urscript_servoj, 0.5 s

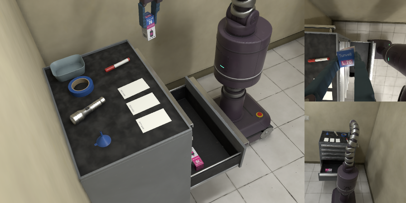R joints -15 5 13 18 -35 30 -95, 506 -87 1098, 4 -17 -98, -98 -21 0, 47. Torso joints 115. Camera 988 1085 1910, -23 -63 -74, -90 42 -8
servoj([-0.2679, 0.0865, 0.2225, 0.3096, -0.6037, 0.5321, -1.6587])
rq_move(152)
set_torso([0.115])

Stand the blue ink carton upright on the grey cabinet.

servoj([-0.3158, 0.1733, 0.2371, 0.2045, -0.5872, 0.5627, -1.8353])
rq_move(173)
